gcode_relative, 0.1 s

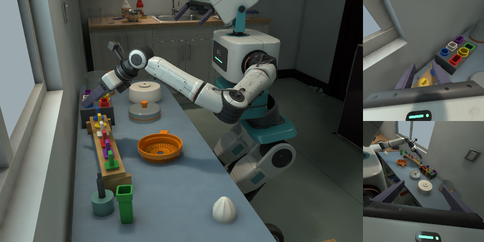R 218 -307 338, 64 64 -42, 74 -67 11, 128. L 671 248 158, 66 -40 -63, -51 -86 0, 55. Base. Camera 554 1277 546, -17 -89 -43, -98 19 0

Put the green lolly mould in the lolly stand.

T2 G91 G1 X-5.3 Y23.8 Z0.7 A-0.2 B-0.1 C1.2 S60.4
